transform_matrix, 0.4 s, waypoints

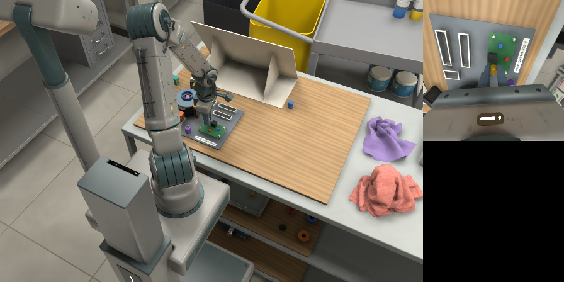R 424 96 62, 0 0 -100, -98 -21 0, 15. Base. Camera -467 -446 1180, 55 33 -77, 48 -88 -3
matrix: 0.210 -0.978 0.001 0.424 -0.978 -0.210 -0.005 0.096 0.005 0.000 -1.000 0.062; gripper: 0.015
base: 0.000 0.000 0.000

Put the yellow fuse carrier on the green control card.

matrix: 0.211 -0.977 -0.001 0.424 -0.977 -0.211 0.003 0.096 -0.003 0.000 -1.000 0.057; gripper: 0.030
